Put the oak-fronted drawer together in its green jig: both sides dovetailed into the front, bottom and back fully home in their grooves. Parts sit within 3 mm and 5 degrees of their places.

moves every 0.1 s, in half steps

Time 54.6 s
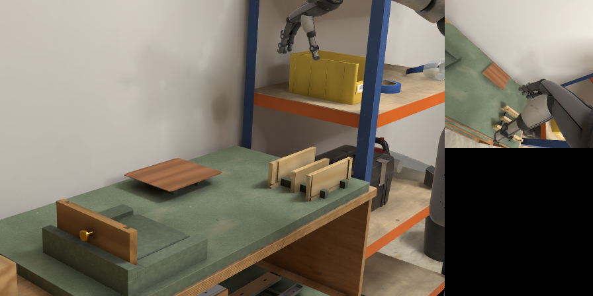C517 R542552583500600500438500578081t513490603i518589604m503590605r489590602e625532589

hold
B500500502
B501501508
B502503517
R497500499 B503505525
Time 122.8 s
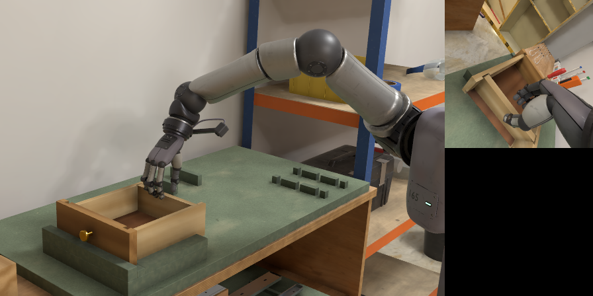C517 R476620559501600503443503418033t513516604i518561605m504561605r490561602e548546550

R551412508m500503500e553452488
R563420510e561448493
R566434511e562446504
R558452508e553456509
R543466507
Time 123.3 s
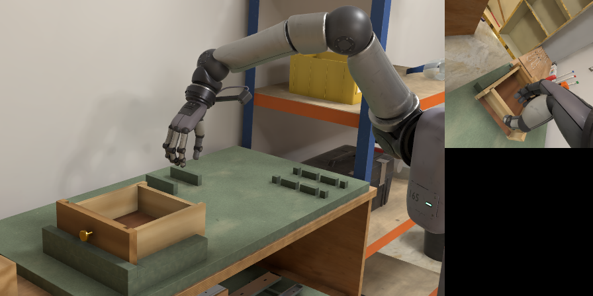C517 R488604561501600503443503418037t512515604i518564606m503564605r490564602e561535550

R527480503
hold
hold
hold
hold
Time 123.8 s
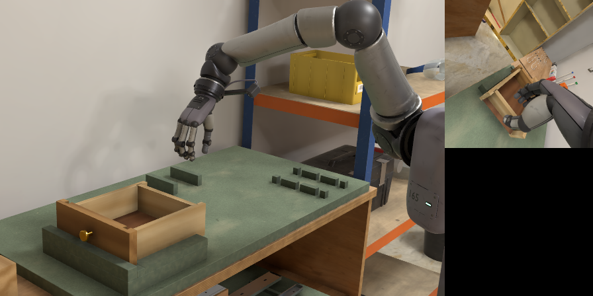C517 R491602562501600503443503418037t512515604i518564606m503564605r490564602e564533550

hold
hold
hold
hold
hold
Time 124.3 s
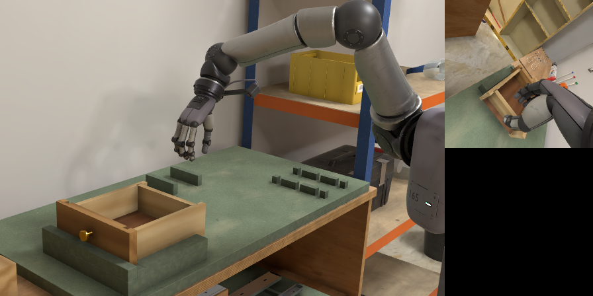C517 R491602562501600503443503418037t512515604i518564606m503564605r490564602e564533550

done
